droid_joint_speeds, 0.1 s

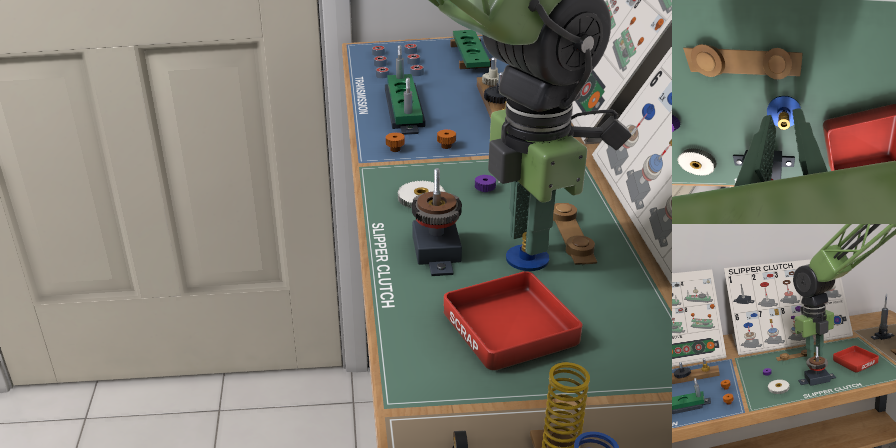R joints -3 52 76 0 51 -168, 1022 47 19, 0 0 -100, -16 -99 0, 24. Torso joints 568. Camera 512 -548 534, 36 77 -53, 89 -46 -6

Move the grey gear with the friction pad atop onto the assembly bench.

[-0.04, -0.20, 0.01, 0.00, 0.18, -0.01, 0.40, -0.001]
